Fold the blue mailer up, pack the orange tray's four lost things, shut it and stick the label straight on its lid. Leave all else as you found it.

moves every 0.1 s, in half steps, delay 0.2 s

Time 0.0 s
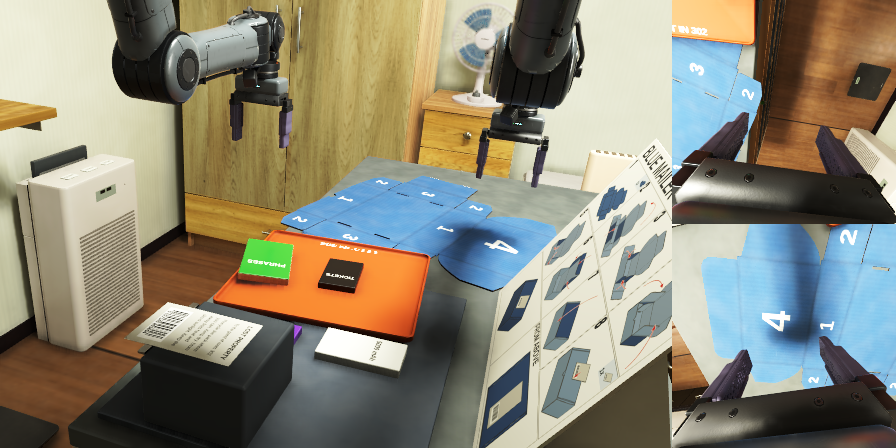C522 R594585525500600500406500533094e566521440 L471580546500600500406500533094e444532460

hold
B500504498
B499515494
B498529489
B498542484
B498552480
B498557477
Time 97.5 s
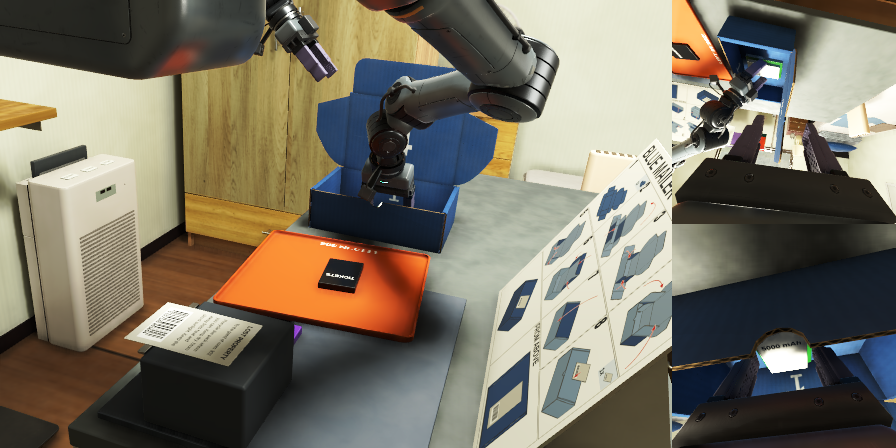C522 R540612541515589543406500534074e562526446 L504549576566571476534500594055e401485541

R500474500
R500448500
R497420493
R492406479e526464493
R480432442498498499500e532474475
R466470408497496501500e533496452
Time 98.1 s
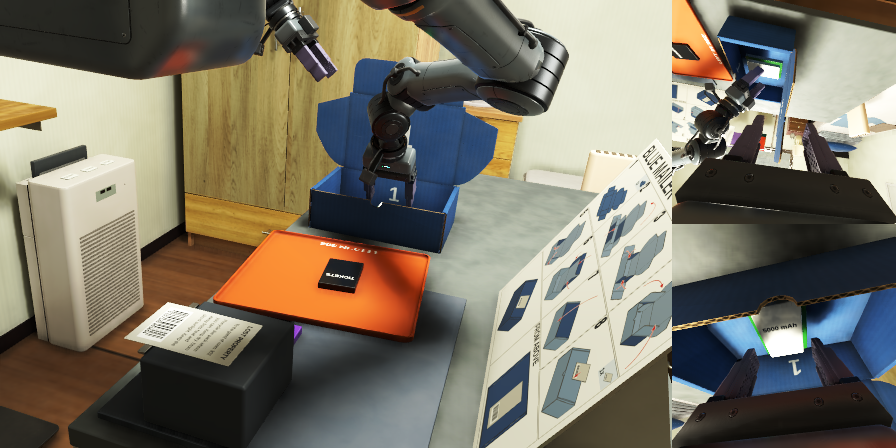C522 R540602540515589543406500534074e565523445 L504549576566571476534500594055e401485541

R457496388497494501500e530508441
R457502388500494500500e526506440
R457508388500494500500e523508441
R455512387499494502500e519510443
R456520390499492502500e513512442
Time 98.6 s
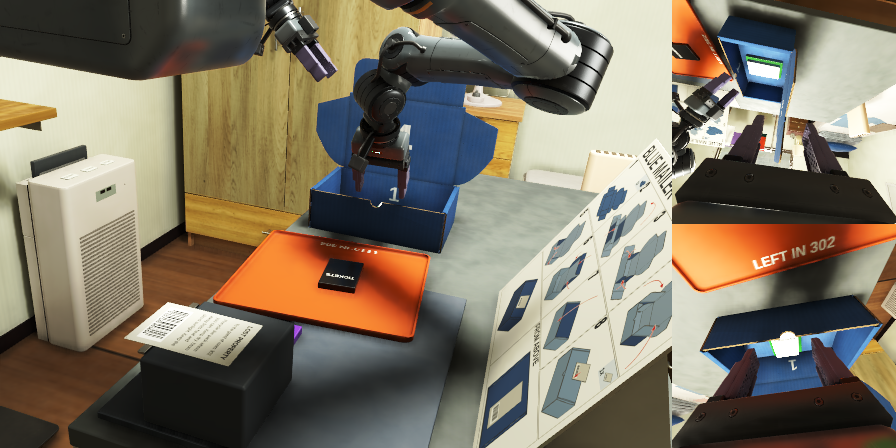C522 R531592517514589544405500530074e574520433 L504549576566571476534500594055e401485541

R458524391500492500500e509512440
R458530393498494499500
R459536399500494500500
R467532418500494500500
R479524440
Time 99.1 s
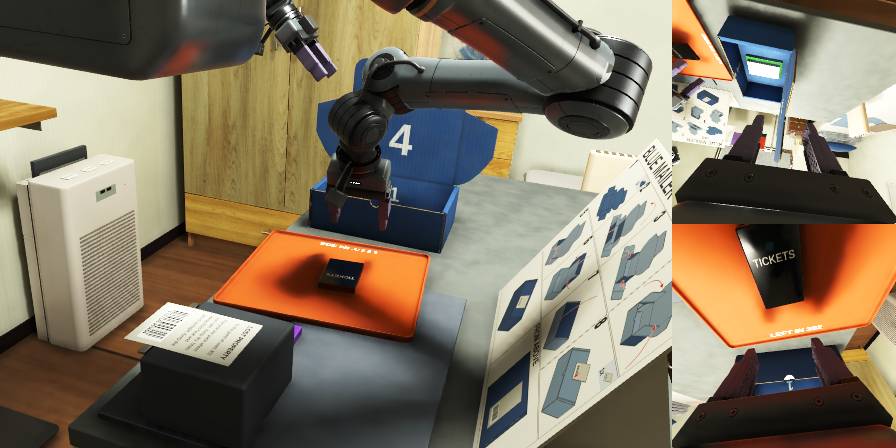C522 R520597486511589544403500524074e578524417 L504549576566571476534500594055e401485541

R489512472
hold
R500500500
hold
R500502500
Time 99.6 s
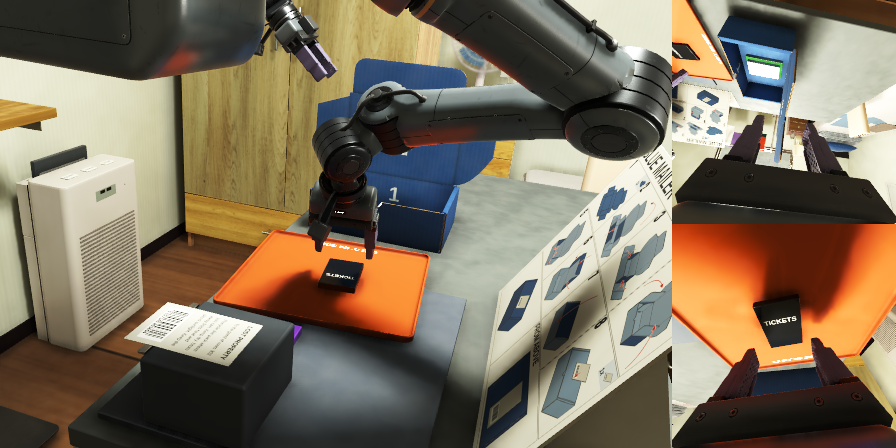C522 R515603473510589544402500521074e578525406 L504549576566571476534500594055e401485541

R501510503
R500520504
R500528504500498500500
R501532503
R501530503e500500504
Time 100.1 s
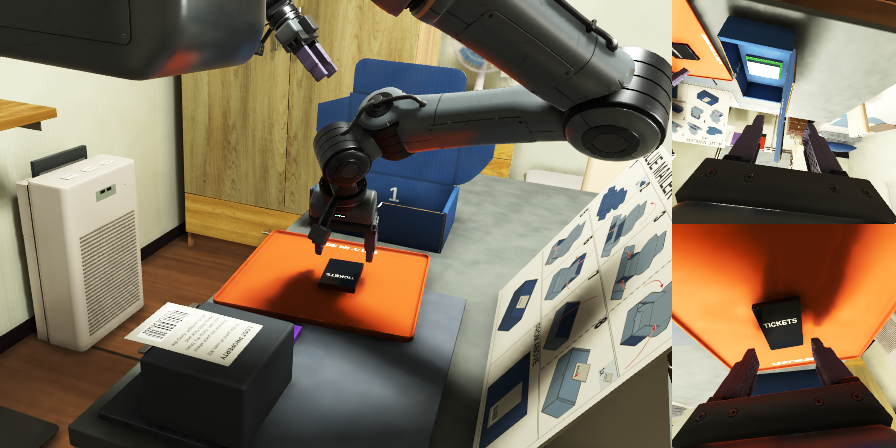C522 R515605473510589544402500521074e578525406 L504549576566571476534500594055e401485541

R499526502e500500507
R499520502
R500514500
hold
hold
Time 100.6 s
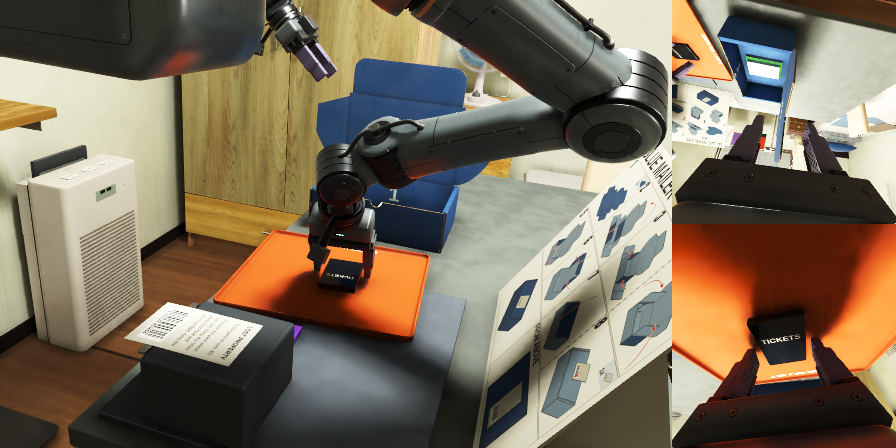C522 R515613474510589544402500520074e578526406 L504549576566571476534500594055e401485541

hold
R500500500500500500482
hold
hold
hold
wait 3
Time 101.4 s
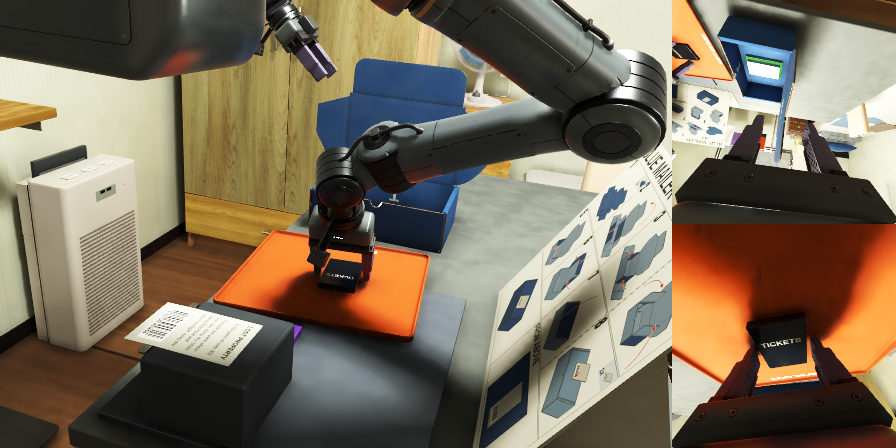C522 R515613474510589544402500520064e578526406 L504549576566571476534500594055e401485541

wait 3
R500476500
R501452506
R514444535499502502500e500496523
R528446565499504502500e496496552
R540452587500506500500e491494563
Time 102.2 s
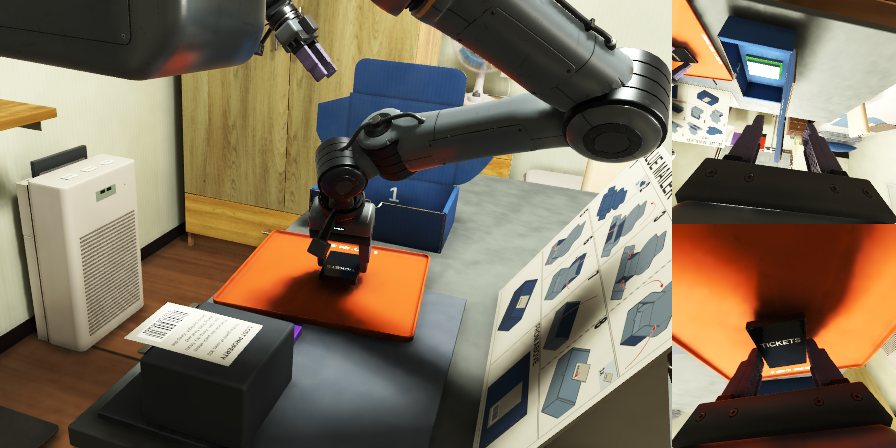C522 R515608474509589545402500520060e578525406 L504549576566571476534500594055e401485541

R544458596498508499500e494490570
R543460600498506499500
R542462602501506498500
R541470604500506500500
R540480605500506500500
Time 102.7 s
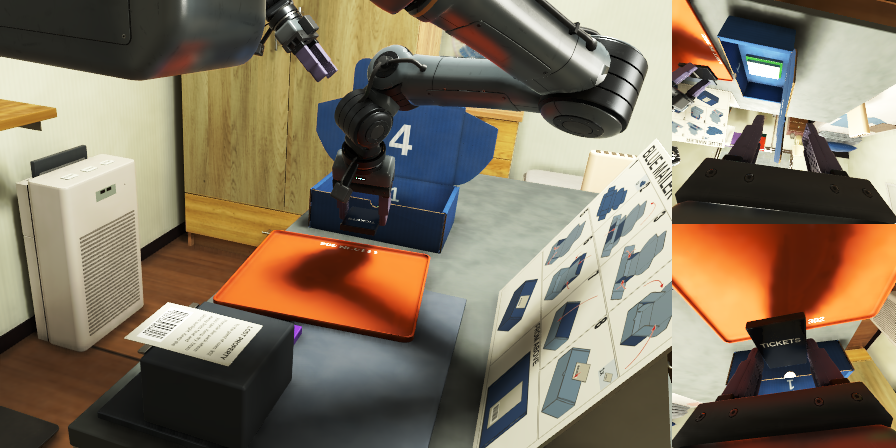C522 R524595497511589543403500525060e577523421 L504549576566571476534500594055e401485541

R539488607501506498500e482486559
R540494605501506498500e477488559
R540500605500506500500e473490558
R538506602502504501500e468492558
R526534575503504499500
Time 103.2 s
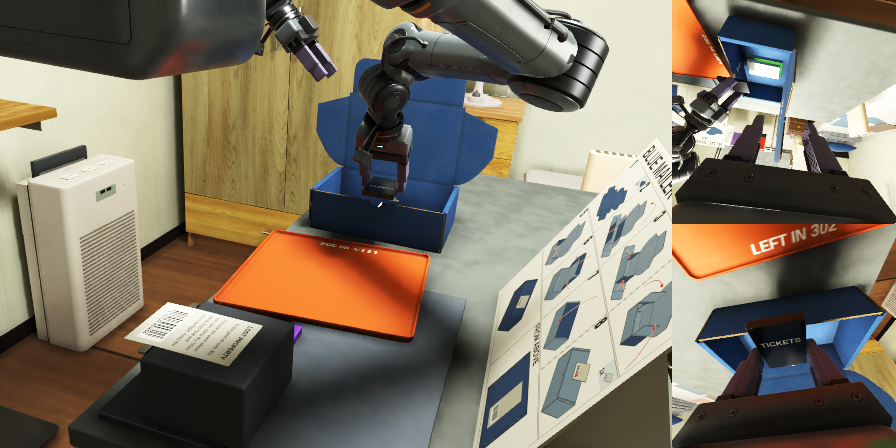C522 R535590526514589543405500531060e571520438 L504549576566571476534500594055e401485541

R515566540
R504578512
R502572501
R501554498
R499532497
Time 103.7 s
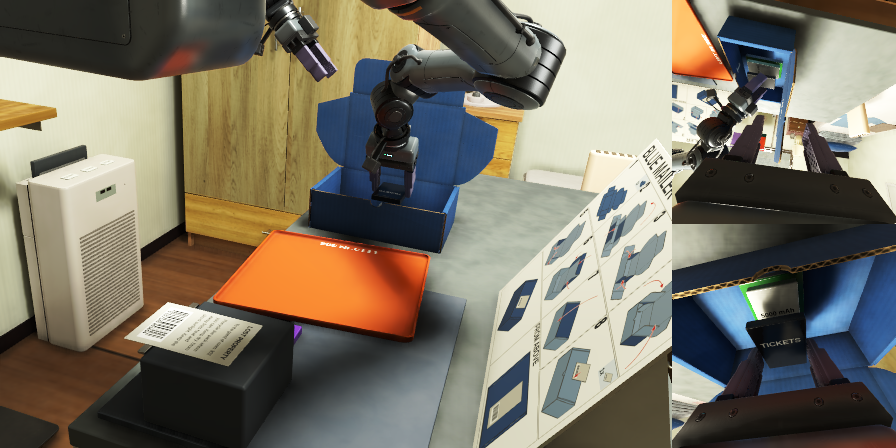C522 R541602543515589543406500534060e564523447 L504549576566571476534500594055e401485541

R498514499
R500504500
hold
R501504498
R501504498500500500510
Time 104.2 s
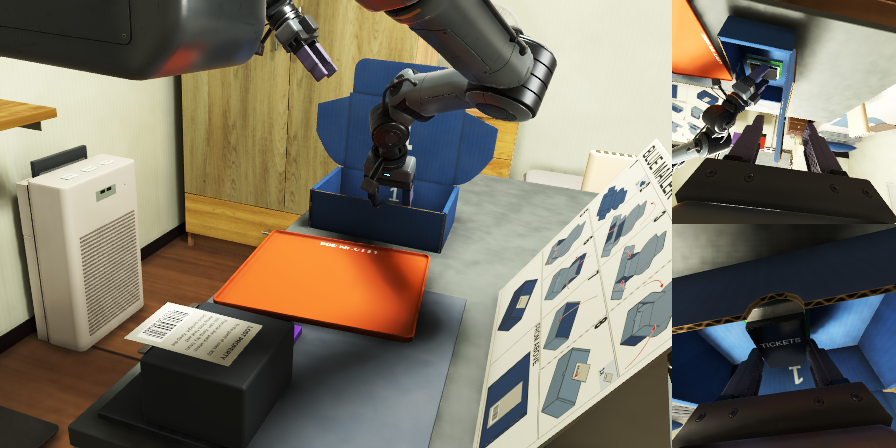C522 R541609543515589543406500534060e562526447 L504549576566571476534500594055e401485541

R501504498500500500508
hold
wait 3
R500498500
R500480500e507486504
R500454500
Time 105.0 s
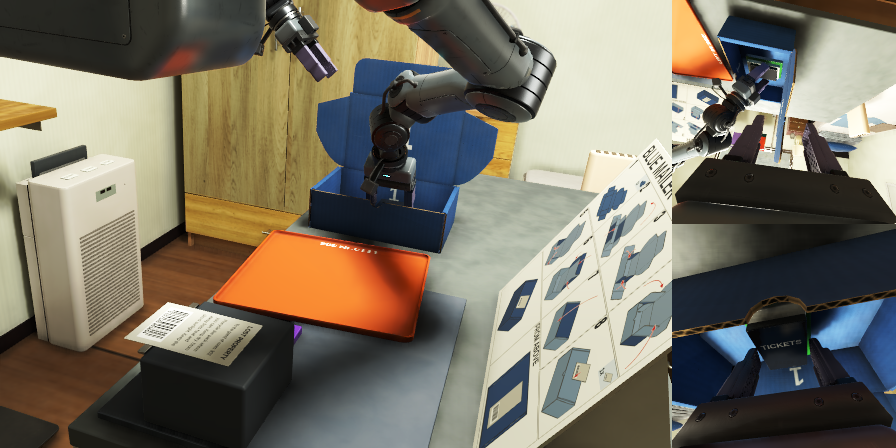C522 R541610543515589543406500533068e562526447 L504549576566571476534500594055e401485541

R496428488500498500500
R486416470497496501500
R472440440496492500500
R457474414494486499500e529492461
R448498394490474496500e528494456
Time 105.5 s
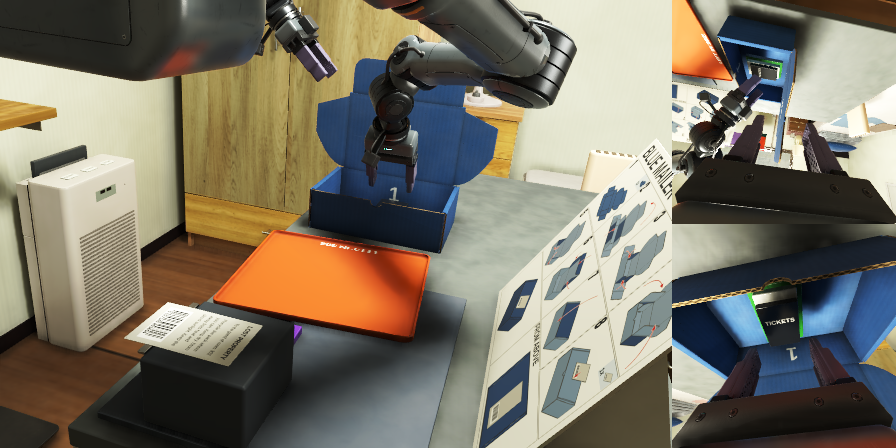C522 R539594538514589543405500531068e566521445 L504549576566571476534500594055e401485541

R448502392487462494500e525496457
R447506393486456496500e526498455
R445508392488452497500e523498456
R446510391489450498500e520498453
R445512392488448500500
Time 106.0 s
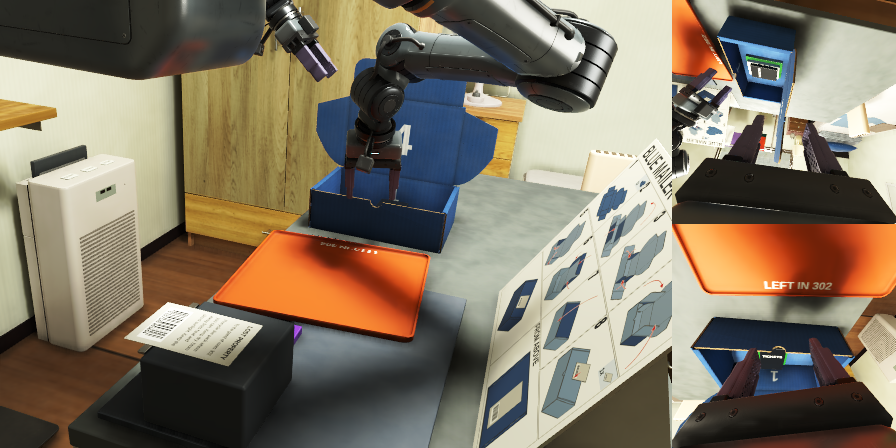C522 R526593510505593538400505501068e574519434 L504549576566571476534500594055e401485541

R445512392488448500500
R446510391491450499500
R448510392491452499500
R447512393493452500500
R445516395494452501500e506506461
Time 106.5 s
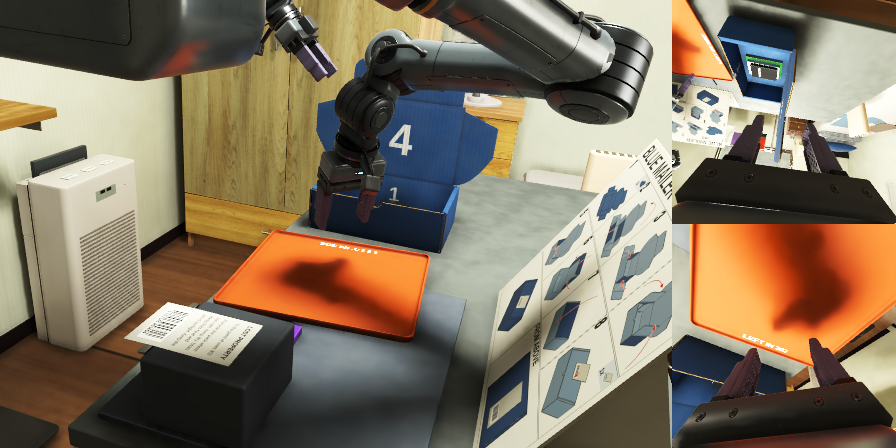C522 R511595481491595528411505454068e578520421 L504549576566571476534500594055e401485541

R448518394496454502500e506506457
R447520396500456504500
R447520396499456506500
R448520394499456506500
R451520398500458504500
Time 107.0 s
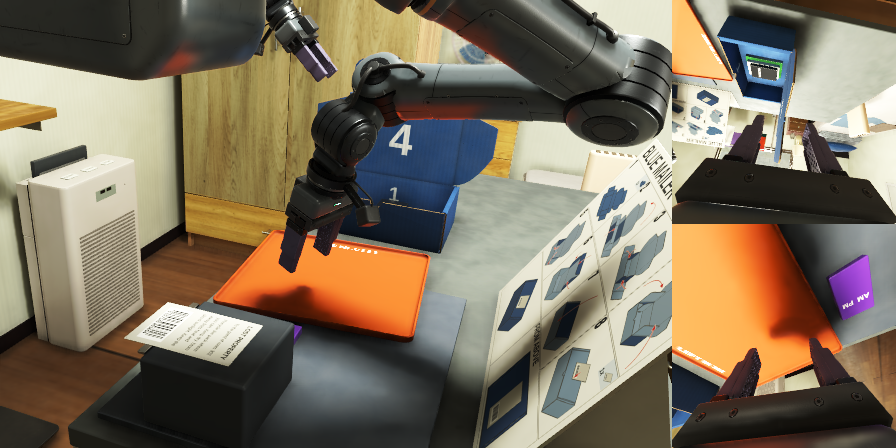C522 R497600452479596518440502420068e579522409 L504549576566571476534500594055e401485541

R458516412500464504500
R469512436501474503500
R484508466501486503500
R493502489
R500500500500498500500
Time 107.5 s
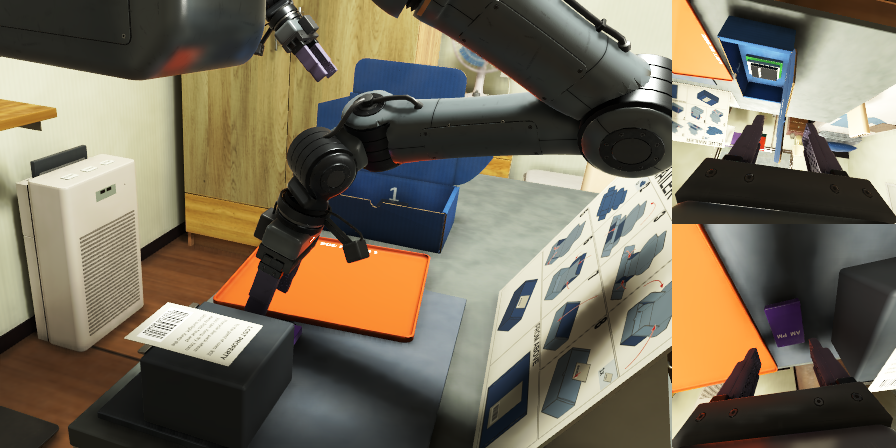C522 R486604429471595510468500405068e578526395 L504549576566571476534500594055e401485541

hold
R500502500500500500494
R500506500
R503512499501498498500
R503522499
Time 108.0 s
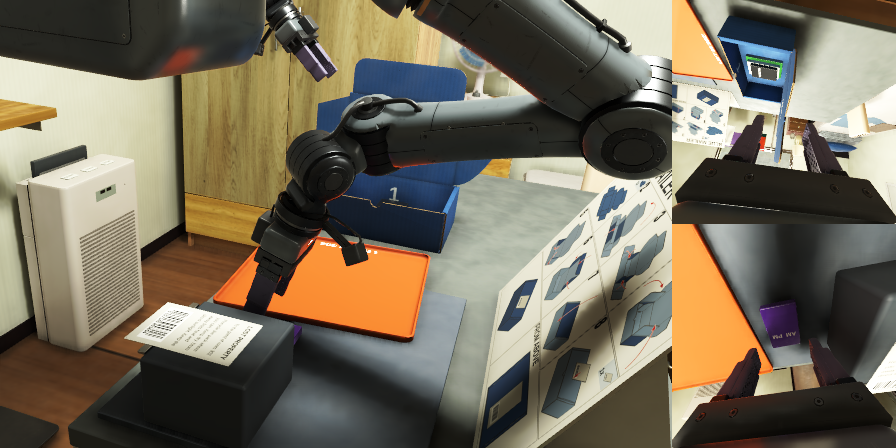C522 R485605428470595510469500405068e578526394 L504549576566571476534500594055e401485541

R503528499503498499500
R503530499e497500489
R501530498
R499526502
R500518500
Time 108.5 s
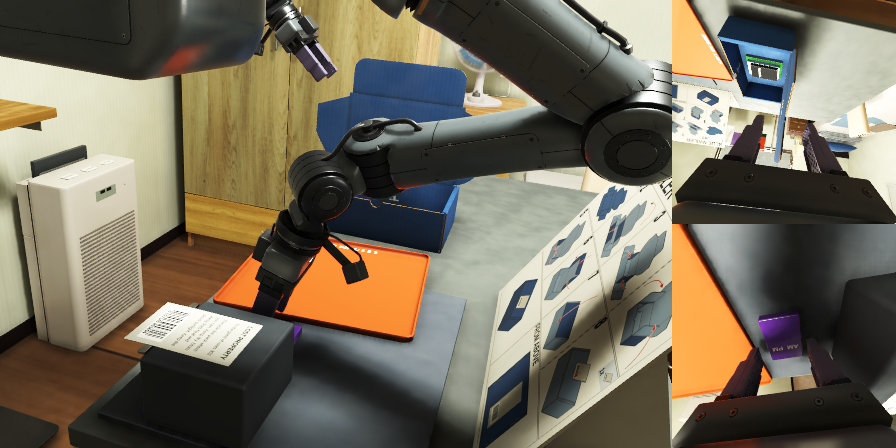C522 R486611428471595510471501404062e577527391 L504549576566571476534500594055e401485541

R501510498
hold
R500500500
hold
R500500500500500500482
R500500500
hold
